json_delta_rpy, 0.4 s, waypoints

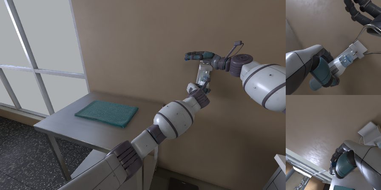R 995 24 452, -14 99 -1, 99 14 0, 20, tips 22 37 153, 30 75 153, 6 80 154. L 1058 -97 243, 76 -61 -22, -62 -78 4, 53, tips 21 -20 153, 30 -92 154, 6 -93 154. Camera 207 30 565, 85 30 -44, 33 -94 0

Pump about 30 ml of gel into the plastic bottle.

{"right": {"position": {"x": -0.4, "y": -0.4, "z": 21.9}, "rotation": {"roll": 0.6, "pitch": 0.0, "yaw": 0.0}, "grip": 0.04, "thumb": {"thumb_x": 1.5, "thumb_y": 16.5, "thumb_z": -5.0}, "index": {"index_x": -1.0, "index_y": -7.5, "index_z": -2.5}, "middle": {"middle_x": 1.0, "middle_y": -10.0, "middle_z": -4.0}}, "left": {"position": {"x": -0.1, "y": -0.1, "z": -0.2}, "grip": 0.32, "thumb": {"thumb_x": 1.3, "thumb_y": -18.5, "thumb_z": -3.1}, "index": {"index_x": -0.3, "index_y": 12.1, "index_z": -2.1}, "middle": {"middle_x": -0.6, "middle_y": 5.1, "middle_z": -1.3}}}
